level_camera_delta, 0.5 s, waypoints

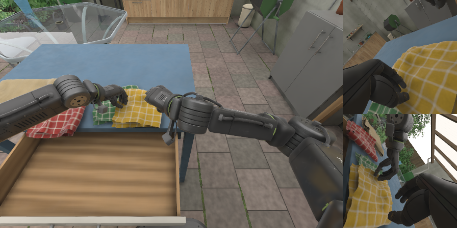R -51 363 342, -12 84 54, -76 -42 49, 26, tips 13 20 105, 17 58 106, 3 59 105, -11 59 102, -23 60 91. L -192 429 409, 9 98 15, -50 18 -85, 7, tips 13 -30 105, 18 -50 105, 3 -50 105, -11 -50 102, -23 -52 91. Base. Head 0 50. Camera 1270, 0 77 64, 100 0 0

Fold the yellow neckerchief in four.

R500500500500500500499t500500500i500500500m500501499r501500501l500500500 L503531496500500500501t500500500i500500501m500500500r500500500l500500500 B500500500 E499500
